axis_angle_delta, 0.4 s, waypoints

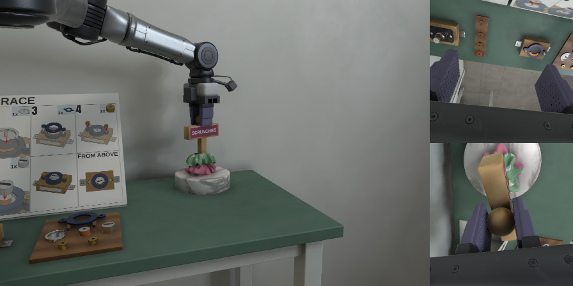R 543 -576 187, 1 0 -100, -91 -41 -1, 29. L 446 87 332, 0 0 -100, 0 -100 0, 94. Camera -355 -331 298, 94 -30 -18, -30 -95 -1

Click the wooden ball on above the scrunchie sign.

right position: -0.2 0.1 -0.1; rotation: 0.59 0.81 -0.03 1.1; gripper: 5.0
left position: 0.0 0.0 0.0
